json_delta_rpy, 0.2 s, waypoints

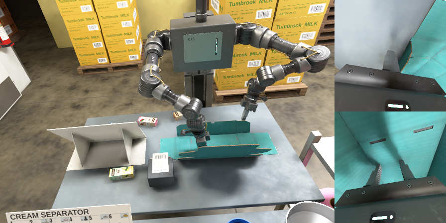R 551 -36 796, 0 21 -98, -100 0 0, 49. L 367 212 835, 19 -25 -95, 98 0 19, 0. Base. Camera 1298 -145 1685, -77 -7 -63, -1 100 -9

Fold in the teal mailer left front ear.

{"right": {"position": {"x": -1.8, "y": 1.0, "z": -10.2}, "rotation": {"roll": 0.2, "pitch": 0.2, "yaw": 0.0}}, "left": {"position": {"x": 24.0, "y": 10.3, "z": -23.3}, "rotation": {"roll": -0.3, "pitch": -3.2, "yaw": -0.5}}}
